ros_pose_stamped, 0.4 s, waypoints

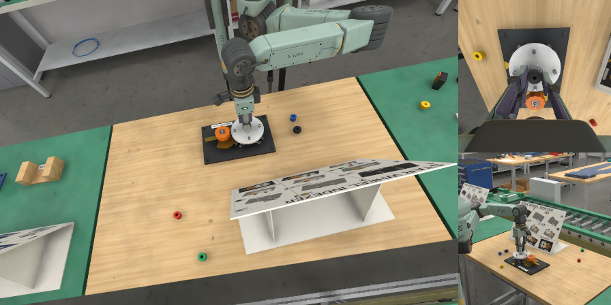R 573 -110 92, 0 0 -100, 100 -3 0, 25. Base. Camera 1009 -138 674, -50 -6 -86, 13 98 -14
pose: {position: {x: 0.5729, y: -0.1104, z: 0.0917}, orientation: {x: 0.716, y: 0.698, z: -0.001, w: 0.000}}
gripper: {position: 0.0251}
base: {forward: 0.0000, left: 0.0000, turn_left: 0.000}

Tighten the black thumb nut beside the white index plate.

pose: {position: {x: 0.5740, y: -0.1090, z: 0.0917}, orientation: {x: 0.962, y: 0.275, z: 0.002, w: -0.002}}
gripper: {position: 0.0205}
